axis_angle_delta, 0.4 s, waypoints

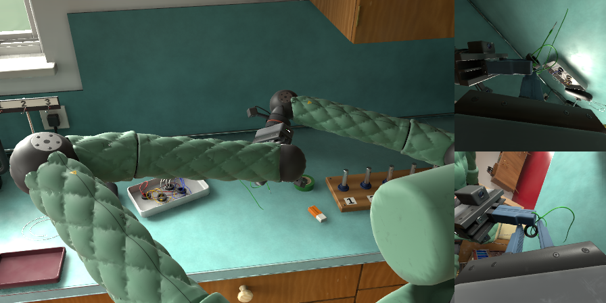R 739 15 161, -68 56 -47, 72 41 -56, 28. L 743 34 174, 83 6 -56, -35 83 -44, 0. Camera -200 372 889, 80 -22 -56, -28 -96 -2

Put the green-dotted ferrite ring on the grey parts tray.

right position: 0.0 0.0 0.0; rotation: -0.91 0.26 -0.33 0.1; gripper: 0.0
left position: 0.0 0.0 0.0
